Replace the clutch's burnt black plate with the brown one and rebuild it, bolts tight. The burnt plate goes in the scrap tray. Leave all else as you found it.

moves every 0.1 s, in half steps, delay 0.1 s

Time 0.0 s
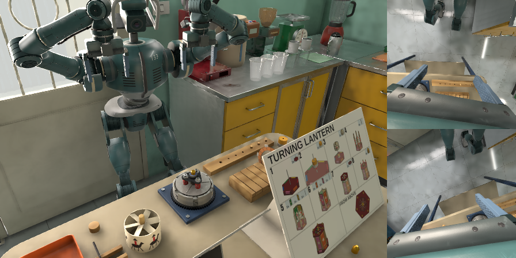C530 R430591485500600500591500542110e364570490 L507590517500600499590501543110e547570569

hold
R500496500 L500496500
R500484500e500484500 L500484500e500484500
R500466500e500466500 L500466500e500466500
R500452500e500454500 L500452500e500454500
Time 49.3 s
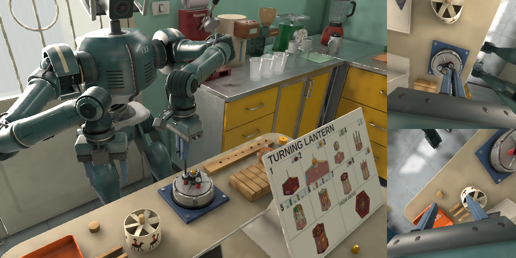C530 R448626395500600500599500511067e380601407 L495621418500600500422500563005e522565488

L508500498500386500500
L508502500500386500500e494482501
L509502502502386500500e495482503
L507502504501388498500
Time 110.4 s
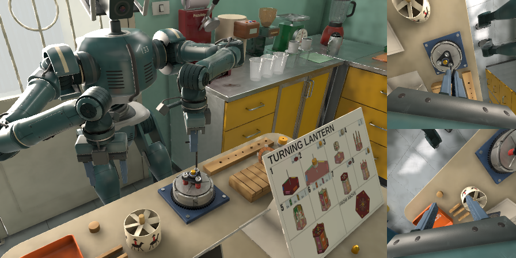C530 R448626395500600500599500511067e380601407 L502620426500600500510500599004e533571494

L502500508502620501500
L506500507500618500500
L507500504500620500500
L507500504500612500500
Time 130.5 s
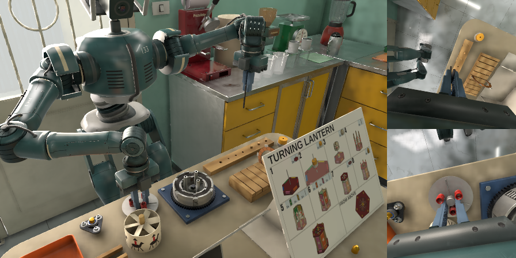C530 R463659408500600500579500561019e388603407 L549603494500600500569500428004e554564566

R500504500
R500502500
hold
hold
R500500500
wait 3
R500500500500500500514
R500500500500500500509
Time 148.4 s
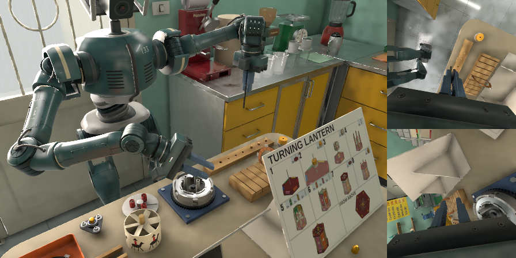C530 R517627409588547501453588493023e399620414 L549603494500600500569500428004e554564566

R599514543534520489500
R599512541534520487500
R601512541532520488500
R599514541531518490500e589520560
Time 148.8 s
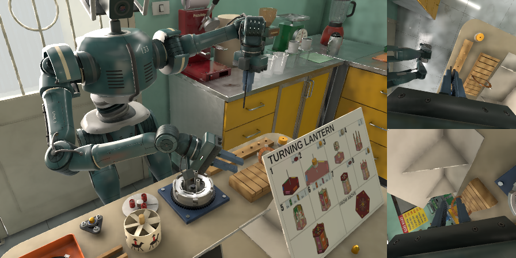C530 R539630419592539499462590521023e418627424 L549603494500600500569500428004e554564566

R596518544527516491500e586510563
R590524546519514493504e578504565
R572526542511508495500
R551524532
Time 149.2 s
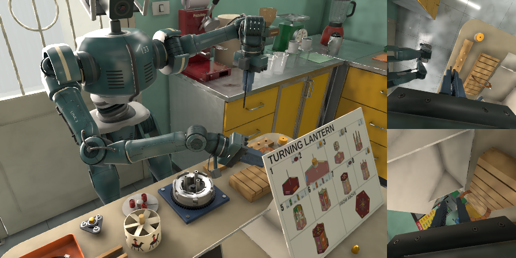C530 R559633429594534496470587540027e435627437 L549603494500600500569500428004e554564566

R525516516
R508506506
hold
hold
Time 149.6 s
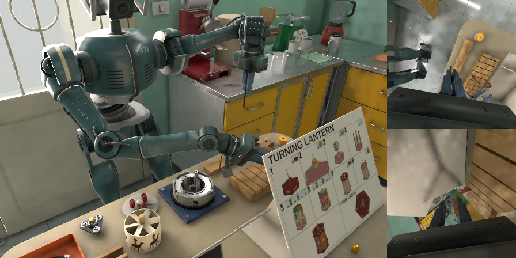C530 R564636432594534495471587541027e438627440 L549603494500600500569500428004e554564566

hold
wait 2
R509502510
R518502522
R520500524
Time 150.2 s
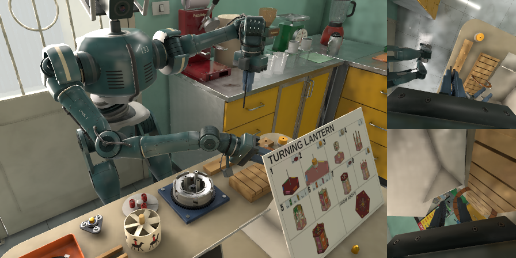C530 R566636434594534495471587541027e440627442 L549603494500600500569500428004e554564566

R517498516
R510500506
hold
hold
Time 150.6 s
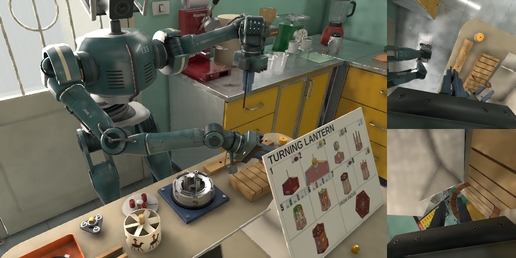C530 R568636436594534495471587541027e442626444 L549603494500600500569500428004e554564566

R500498500500500500473
hold
R500500500
hold
hold
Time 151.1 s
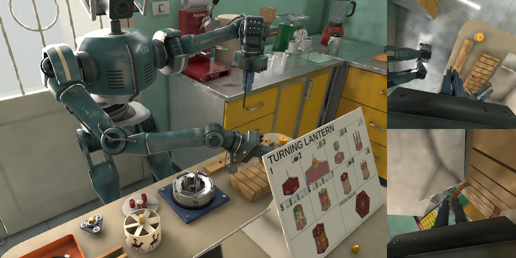C530 R568636436594534495471586541004e442626444 L549603494500600500569500428004e554564566

hold
hold
hold
R500500500500500500527
hold
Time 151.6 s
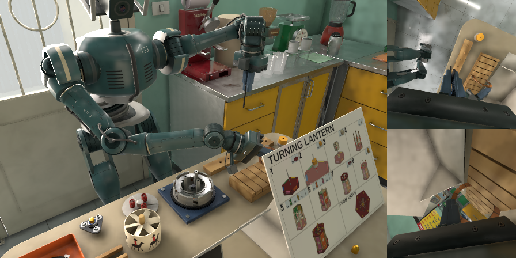C530 R568636436594534495471586541000e442626444 L549603494500600500569500428004e554564566

hold
hold
hold
hold
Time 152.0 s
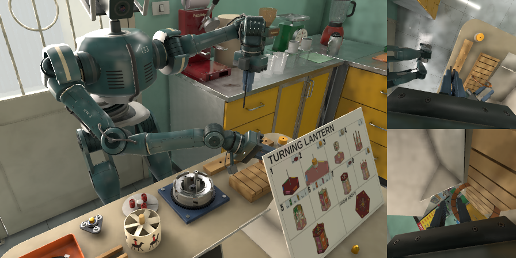C530 R568636436594534495471586541027e442626444 L549603494500600500569500428004e554564566

R500500502
R503500503498500500500
R503500503498500499473
hold
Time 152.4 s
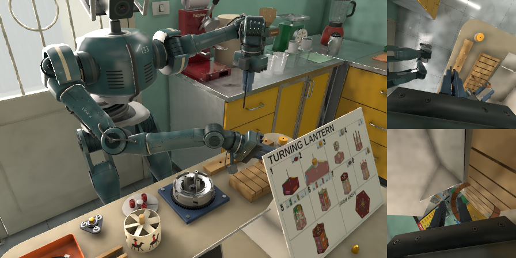C530 R568636437594534495471587540027e442626444 L549603494500600500569500428004e554564566

R500500502500500500500
hold
hold
hold
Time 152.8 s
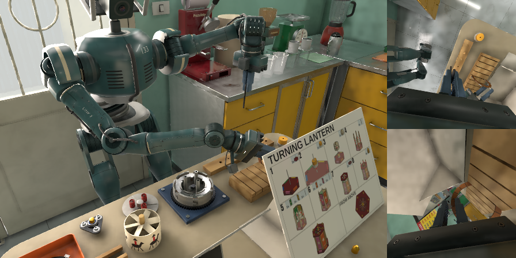C530 R568636437594534495471587540017e442626444 L549603494500600500569500428004e554564566

R500486500
R500468500
R500454500
R498450500e502480485
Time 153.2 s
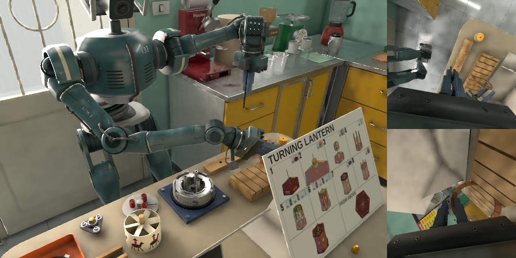C530 R568630437594534495471587540017e443624443 L549603494500600500569500428004e554564566

R492446500494494500500
R484446500486490501500
R471464501478484503500
R465484501472480505500
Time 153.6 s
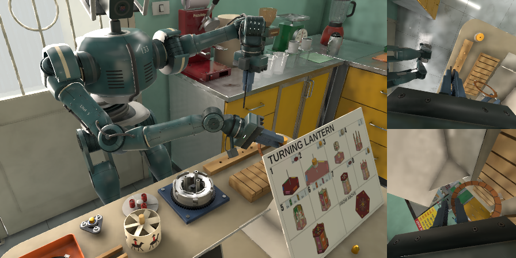C530 R565620437594535498468590529017e441620437 L549603494500600500569500428004e554564567

R461500500468478506500
R461500500468476506500
R461500500470476505500
R461502500470478503500
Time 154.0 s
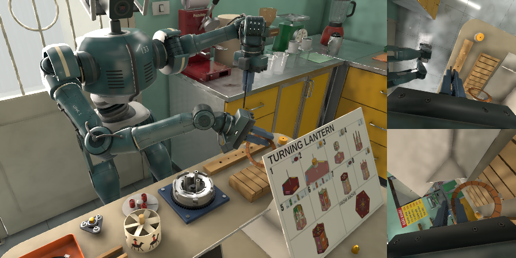C530 R557620437592539505461592502017e434618429 L549603494500600500569500428004e554564567

R461502500468478504500
R461500500468478506500
R463500499468478506500
R463500499470476505500
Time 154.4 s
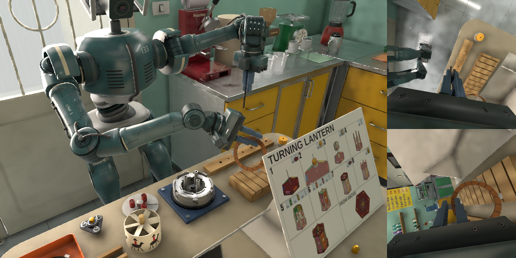C530 R548620437589543510460588475017e427615422 L549603494500600500569500428004e554564567

R461502500470476505500
R458502498468478506500
R459504500468478504500
R461504500470478503500
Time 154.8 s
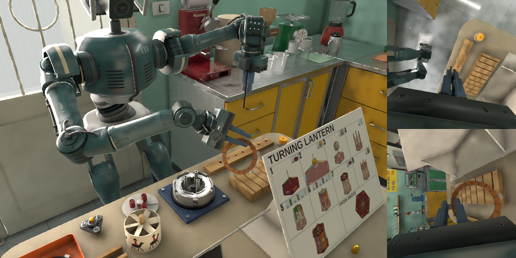C530 R540621436586550514463578449017e421611417 L549603494500600500569500428004e554564567

R460504498470478505500
R458506498468478506500e472474478
R456506499468478506500
R456508497468478506500
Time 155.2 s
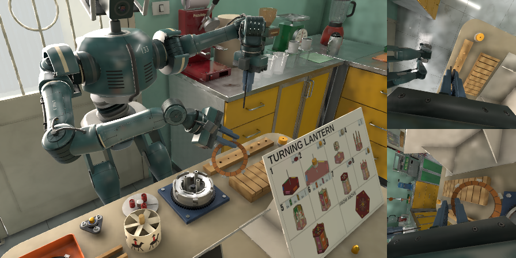C530 R531622436581556516471562427017e414607412 L549603494500600500569500428004e554564566

R456510497470478505500
R456512497470478505500
R456514497468478506500
R454516497468476506500
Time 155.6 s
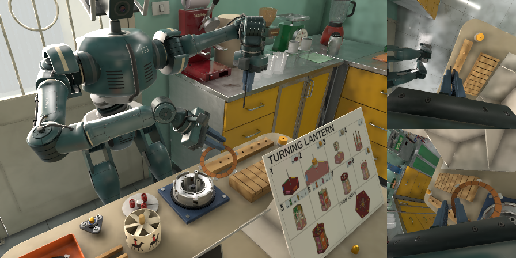C530 R521624435577563515482543411017e407604409 L549603494500600500569500428004e554564566

R452518498470478505500
R451520496470478505500
R451520496468478506500
R451520496468478504500
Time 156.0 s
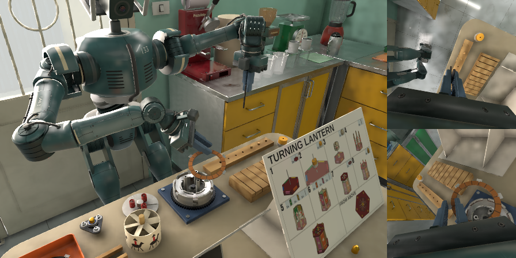C530 R511628435572569512497521402017e400601407 L549603494500600500569500428004e554564566

R451526496470478505500
R455536495472480505500
R470548497480486503500
R487556499490494502500
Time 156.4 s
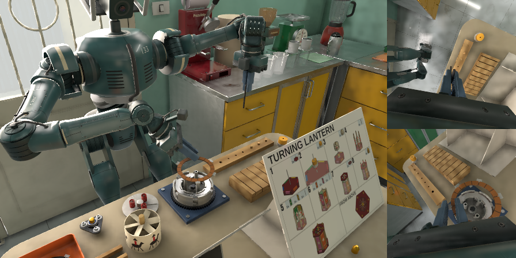C530 R502636434569572508510502401017e393602407 L549603494500600500569500428004e554564566

R496556499e497518505
R500548500
R500530500
hold
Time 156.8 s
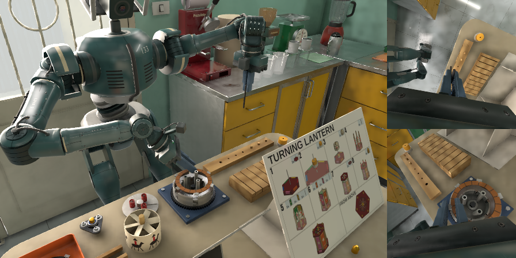C530 R501646434568573508511501401017e392605408 L549603494500600500569500428004e554564566

hold
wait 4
R500504498
R498510499498504499500
R498512499
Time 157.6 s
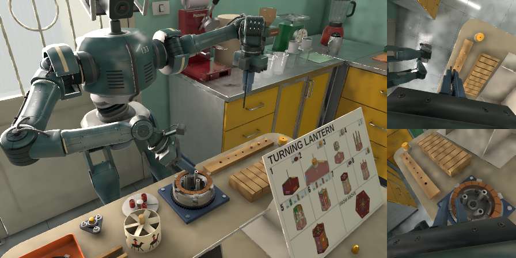C530 R502646433568573507510500401017e392606408 L549603494500600500569500428004e554564566

R500508500
R500506500
R500506500
R500504500
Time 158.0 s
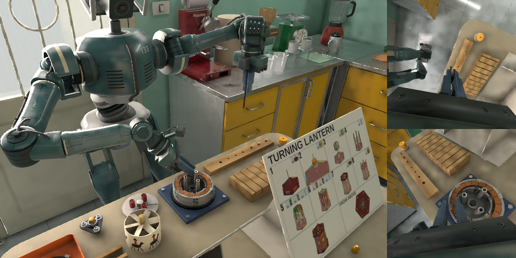C530 R501648434568573506509500400017e392607408 L549603494500600500569500428004e554564566

R500502500
hold
hold
R500500500500500500515
R500500500500500500506
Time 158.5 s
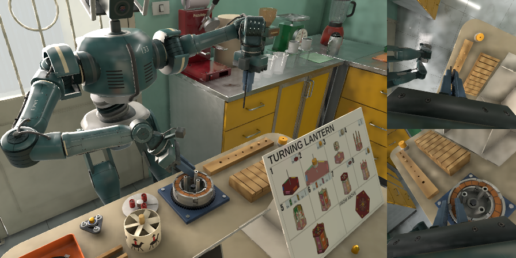C530 R501648434568573506509500400017e392607408 L549603494500600500569500428004e554564566

hold
hold
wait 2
R500482500
R500462500500498500500
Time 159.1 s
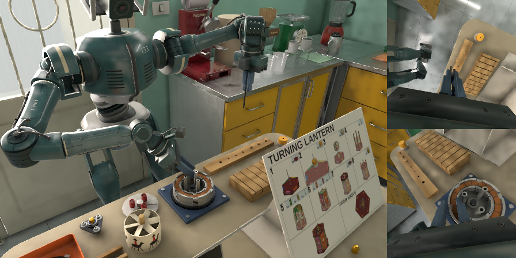C530 R501648434568573506509500400023e392607408 L549603494500600500569500428004e554564566

R495442497499492502500
R486436495493482504500
R476452487485464506500
R467478482478448510500
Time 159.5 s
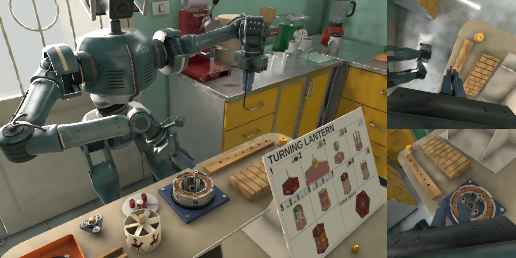C530 R499636433566574510519496402023e390599406 L549603494500600500569500428004e554564566

R464492478476442512500
R461496477476440512500
R461496477474438511500
R459496477474438511500
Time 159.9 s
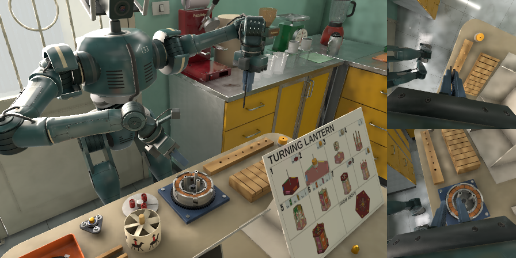C530 R491635428553582522558484420023e388594405 L549603494500600500569500428004e554564566

R461496475474440511500
R461496475474440511500
R460498473474438513500
R458498473476438512500
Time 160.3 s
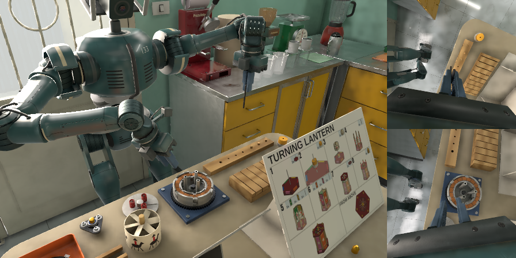C530 R483634423536590525587477457023e389591405 L549603494500600500569500428004e554564566

R458500473476440510500e506476499
R460502471474440511500
R461510469474440511500
R462518470474440513505
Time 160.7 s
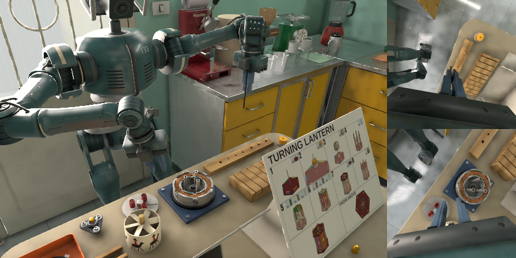C530 R474634417518596520598481503023e390587405 L549603494500600500569500428004e554564566

R462528470474440513500
R462536470474440511500
R466542471478448510500
R473542476482458509500
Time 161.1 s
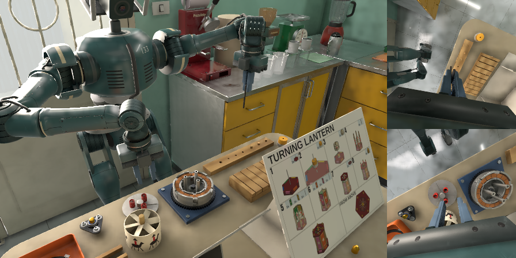C530 R466640410504600506588494547028e389587405 L549603494500600500569500428004e554564566

R484526485489474505500
hold
hold
R500500500
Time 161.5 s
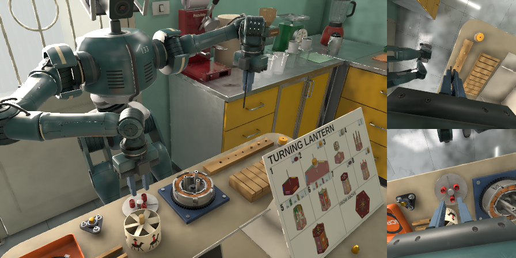C530 R463645408500600500580500561028e388588405 L549603494500600500569500428004e554564566

hold
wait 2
R500524500
R500546500
R500554500
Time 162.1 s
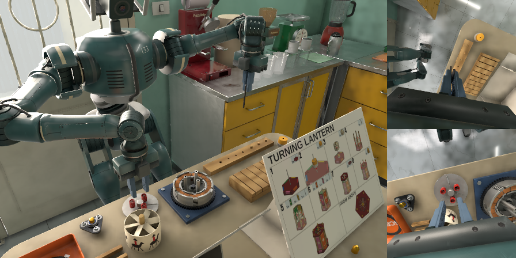C530 R463649408500600500580500560028e388590405 L549603494500600500569500428004e554564566

R500546500
R500542502
R500536500
R500520500
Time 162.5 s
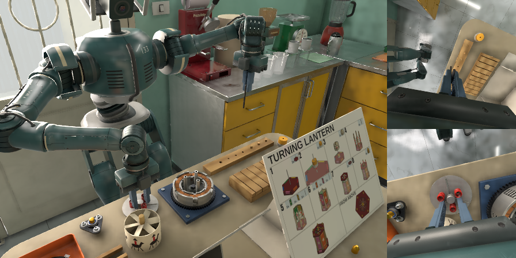C530 R463659408500600500580500560028e388594405 L549603494500600500569500428004e554564566

hold
hold
R500500500500500500482
hold
hold
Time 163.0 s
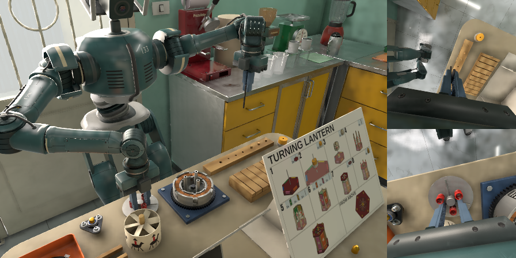C530 R463659408500600500580500560021e388595405 L549603494500600500569500428004e554564566

hold
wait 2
R500484500
R500466500
R502442500
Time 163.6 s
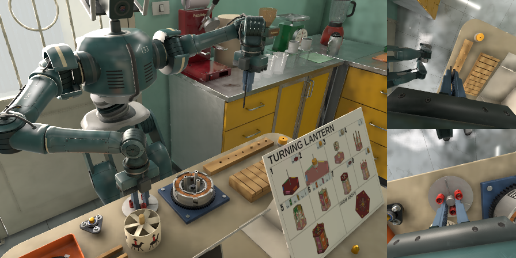C530 R463657408500600500580500560019e388593405 L549603494500600500569500428004e554564566

R500428500
R500422500
R504422501e503458497
R518430508
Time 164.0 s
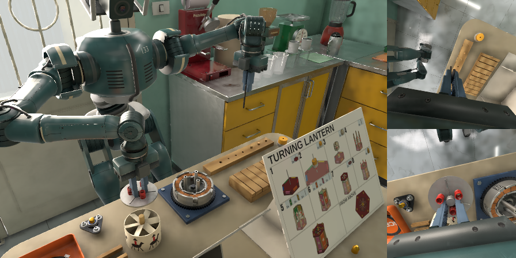C530 R463643408500600500580500560019e388586405 L549603494500600500569500428004e554564566

R538442511
R556464517
R569484520
R574496523
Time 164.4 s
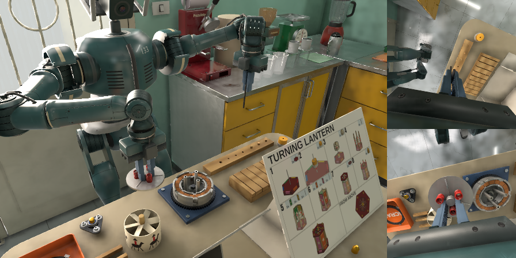C530 R472632410500600500580500560019e399582405 L549603494500600500569500428004e554564566

R576498522
R575498520
R575498520
R573500521
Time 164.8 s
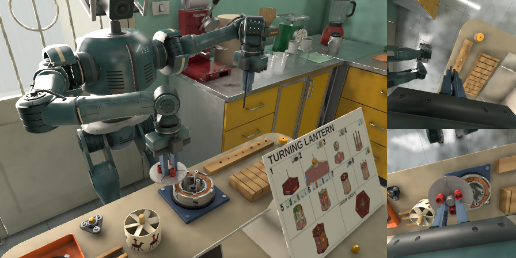C530 R488632415500600500580500560019e416582410 L549603494500600500569500428004e554564566

R569502522
R551510516
R529520509
R511526501
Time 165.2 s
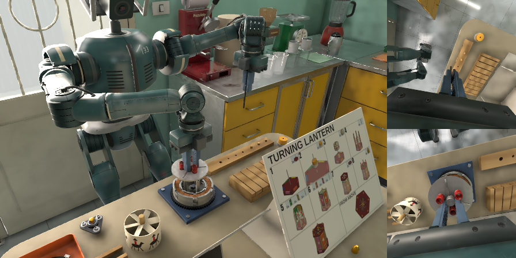C530 R501634419500600500580500560019e426583415 L549603494500600500569500428004e554564566

R504526499
R502516500
R500506502
hold
